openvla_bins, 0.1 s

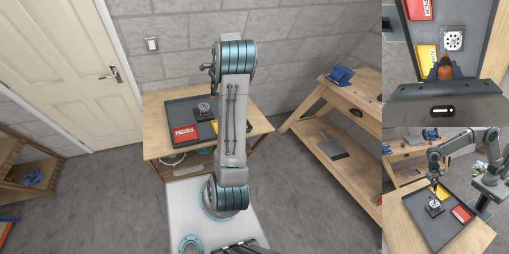R 141 -237 793, -1 62 79, -30 -75 59, 31. Base. Camera 756, 0 -61 -79

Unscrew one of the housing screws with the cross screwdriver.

128 128 128 128 156 164 0 128 128 128
